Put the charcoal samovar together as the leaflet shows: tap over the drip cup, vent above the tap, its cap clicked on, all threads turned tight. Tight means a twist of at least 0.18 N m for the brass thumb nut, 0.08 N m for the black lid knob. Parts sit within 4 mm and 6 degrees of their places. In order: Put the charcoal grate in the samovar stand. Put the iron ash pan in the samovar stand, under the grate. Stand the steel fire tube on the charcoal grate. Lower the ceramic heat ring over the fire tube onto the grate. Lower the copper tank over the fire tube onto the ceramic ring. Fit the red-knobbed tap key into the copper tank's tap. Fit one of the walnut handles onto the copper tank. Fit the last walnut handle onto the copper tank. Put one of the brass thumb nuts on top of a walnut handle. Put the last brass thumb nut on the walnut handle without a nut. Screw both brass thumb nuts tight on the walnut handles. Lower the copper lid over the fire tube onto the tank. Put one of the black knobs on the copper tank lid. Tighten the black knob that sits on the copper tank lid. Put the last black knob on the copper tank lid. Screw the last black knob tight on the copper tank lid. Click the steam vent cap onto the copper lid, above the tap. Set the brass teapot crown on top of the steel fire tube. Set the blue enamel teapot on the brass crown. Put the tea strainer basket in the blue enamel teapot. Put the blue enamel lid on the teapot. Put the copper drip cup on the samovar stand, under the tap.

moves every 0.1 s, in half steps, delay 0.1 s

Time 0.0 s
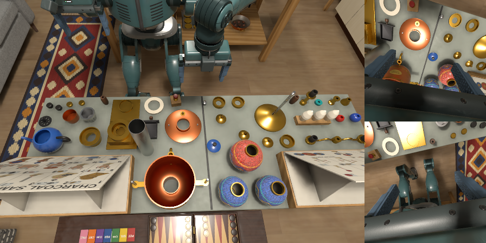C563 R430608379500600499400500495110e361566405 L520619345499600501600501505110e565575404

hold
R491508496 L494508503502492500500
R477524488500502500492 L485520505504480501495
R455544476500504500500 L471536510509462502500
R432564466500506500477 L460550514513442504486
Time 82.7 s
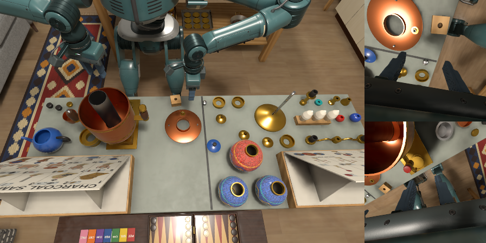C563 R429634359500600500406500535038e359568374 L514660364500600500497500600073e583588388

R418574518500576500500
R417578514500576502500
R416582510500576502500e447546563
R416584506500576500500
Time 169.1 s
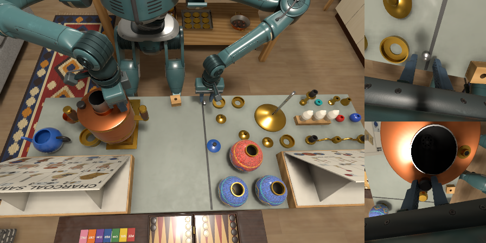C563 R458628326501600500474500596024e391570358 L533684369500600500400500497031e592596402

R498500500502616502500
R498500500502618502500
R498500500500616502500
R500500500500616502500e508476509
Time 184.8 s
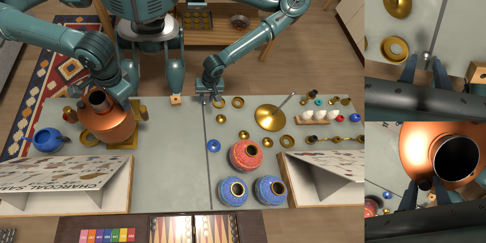C563 R458628326500600500418500557031e390574357 L533684369500600500400500497031e591596402

R500502500500386498500
R500500500500386498500
R500500500500390500500
R502500500500414500500
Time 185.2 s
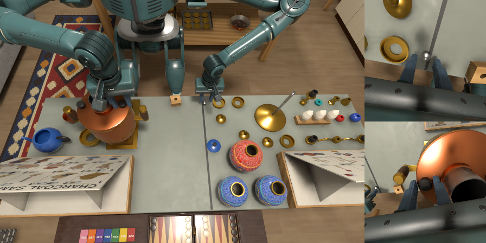C563 R458628326500600500404500472031e390577356 L533684369500600500400500497031e591596402

R502500500500444500489
R500500500500472500500
hold
hold
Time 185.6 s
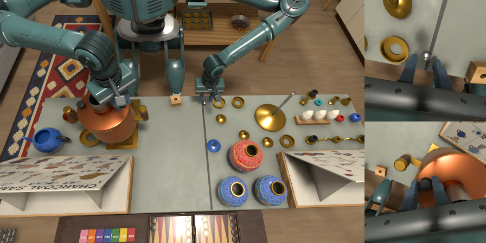C563 R458628326500600500427500432025e390579356 L533684369500600500400500497031e591596402

hold
R500500502500500500494
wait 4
R500500500500550500500e500490502
R500500500500598500500
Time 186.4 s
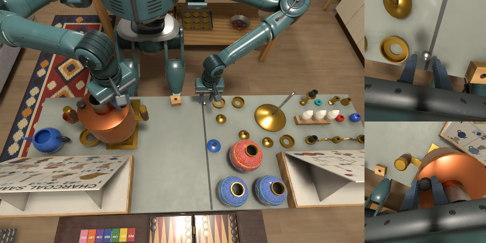C563 R458628326500600500427500432024e390579356 L533684369500600500400500497031e591596402

R500500500500612502500
R500500500500614502500
R500500500500616500500
R498500500500616500500e501482504
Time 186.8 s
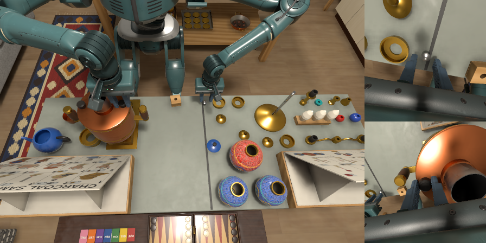C563 R458628326500600500400500505024e390576356 L533684369500600500400500497031e591596402

R498500500500614502500
R500502500500614502500
R500502500500616502500
R500502500500616500500
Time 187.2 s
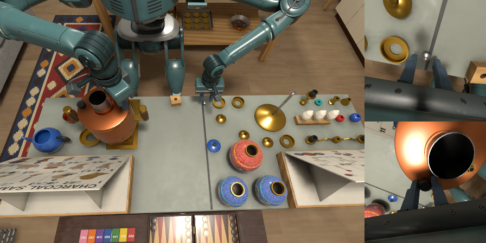C563 R458628326500600500440500580024e390573357 L533684369500600500400500497031e591596402

R500502500500616500500e503480506
R500502500502614502500
R500502500502614502500
R500502498500616500500
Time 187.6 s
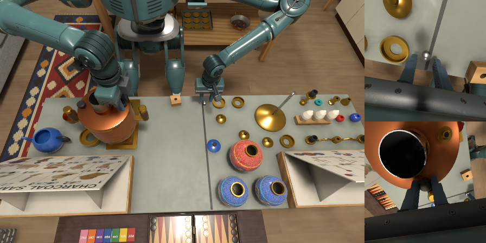C563 R458628327500600500524500597024e391569358 L533684369500600500400500497031e591596402

R500502498500616500500
R498502498500616502500
R498502498500614502500e508474509
R498502500500614502500
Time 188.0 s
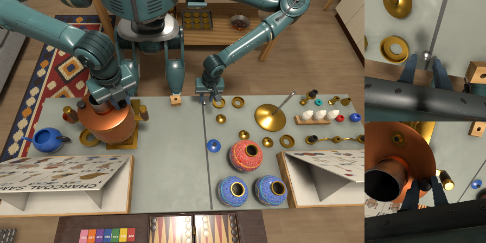C563 R458628327500600500590500544024e392566359 L533684369500600500400500497031e592596402

R498502500500616502500
R498502500500616502500
R498502500500616502500
R498502500500614502500
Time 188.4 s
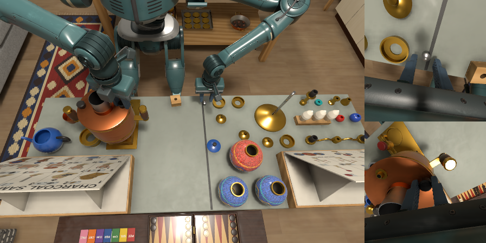C563 R458628327500600500591500458024e393560361 L533684369500600500400500497031e591596402

R498502500500614502500
R498502500502610502500e517474513
R498502500502586502500
R498502500500556502510
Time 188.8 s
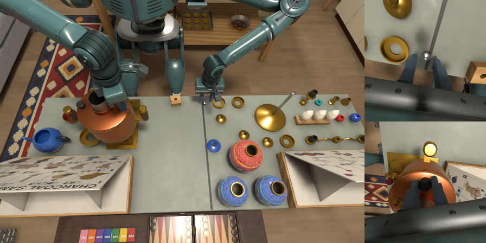C563 R458628327500600500528500404024e396555364 L533684369500600500400500497031e591596402

R498502500500528500507
hold
hold
R502498500500492502500
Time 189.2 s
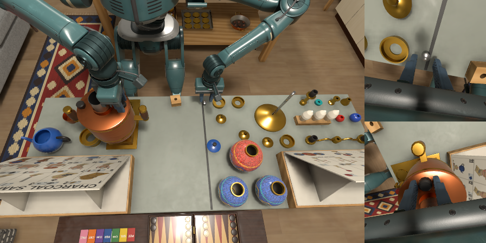C563 R458629327500600500501500400031e397553365 L533684369500600500400500497031e591597402

R502498500500450500500
R500500500500406500500
R498500500500386500500
R500500500500382498500
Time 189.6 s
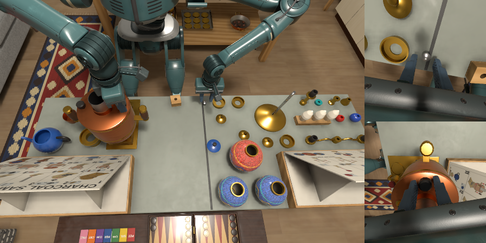C563 R458628327500600500538500407031e396556363 L533684369500600500400500497031e592597402

R500500500500382498500
R500502500500384500500e494520491
R502500500500384500500
R502500500500382500500
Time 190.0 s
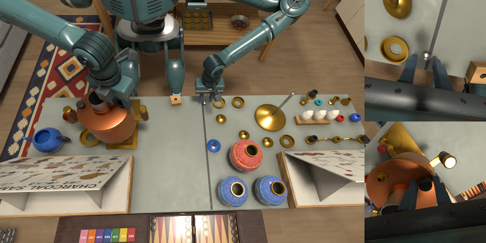C563 R458629327500600500596500471031e393562361 L533684369500600500400500497031e592596402

R500500500500382498500
R500500500500384498500
R500500500500384500500e497514494
R500500500500382500500
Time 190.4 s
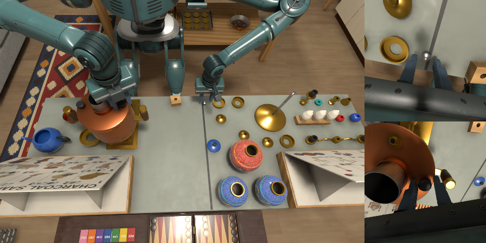C563 R458628327500600500582500557031e391567359 L533684369500600500400500497031e592596402

R500500502500382498500
R500502500500384498500
R500500500500382500500
R500500500500382500500e500510498
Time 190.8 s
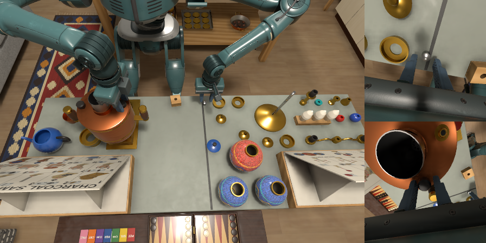C563 R458629327500600500507500600031e390571358 L533684369500600500400500497031e591596402

R500500500500382498500
R500498500500382498500
R500500500500382500500
R502502500500386500500
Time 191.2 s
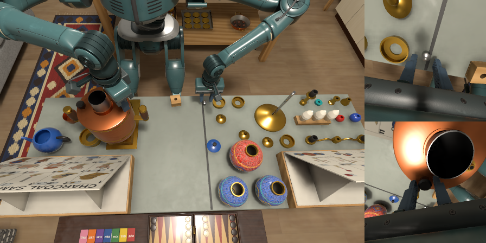C563 R458628327500600500426500567031e390574357 L533684369500600500400500497031e592597402

R502500500500394500500e502508498
R500500500500410500489
R500500500500446500500
hold
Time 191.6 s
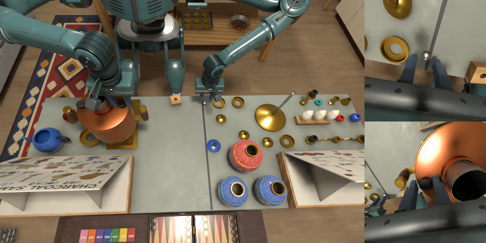C563 R458628327500600500400500495026e390576356 L533684369500600500400500497031e592596402

hold
hold
R500500500500500500494
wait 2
R500500500500550500500
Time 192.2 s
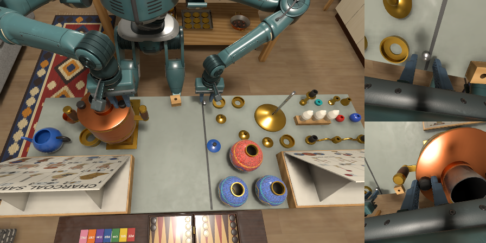C563 R458629327500600500401500486024e390577356 L533684369500600500400500497031e592596402

R500500500500600500500
R500500500500616500500
R500500500500616500500e501482504
R500500500500618502500
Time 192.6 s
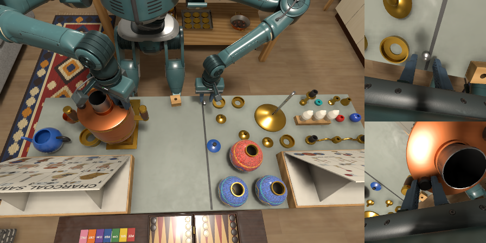C563 R458629326500600500416500554024e390575356 L533684369500600500400500497031e592596402

R500500500500618502500
R500500500500618500500
R498500500500618502500
R498500500502616502500e505480505
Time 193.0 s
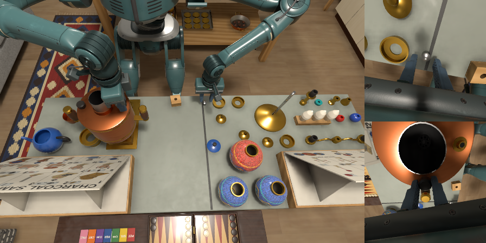C563 R458629326500600500490500600024e390572357 L533684369500600500400500497031e591596402

R500500500500616500500
R500502500500618502500
R500502500500618502500
R500502500500618500500
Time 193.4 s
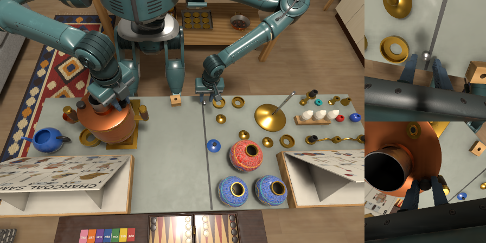C563 R458629326500600500572500570024e391568358 L533684369500600500400500497031e591596402

R500502502500618500500e506476509
R500502502500616502500
R500502502500616502500
R500502500500618502500
